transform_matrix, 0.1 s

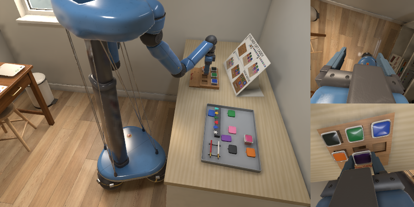R 596 -207 930, 0 0 -100, -77 -64 0, 51. L 245 497 962, 14 25 -96, 70 -71 -8, 94. Base. Camera -569 -1019 1840, 48 57 -67, 76 -65 -1
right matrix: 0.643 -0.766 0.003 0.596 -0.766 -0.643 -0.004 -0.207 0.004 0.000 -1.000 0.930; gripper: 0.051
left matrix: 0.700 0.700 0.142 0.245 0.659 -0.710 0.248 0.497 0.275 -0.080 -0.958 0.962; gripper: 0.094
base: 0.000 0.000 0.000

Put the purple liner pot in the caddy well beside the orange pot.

right matrix: 0.639 -0.769 0.003 0.603 -0.769 -0.639 0.002 -0.199 0.000 -0.003 -1.000 0.928; gripper: 0.044
left matrix: 0.700 0.700 0.143 0.245 0.659 -0.710 0.248 0.497 0.275 -0.080 -0.958 0.962
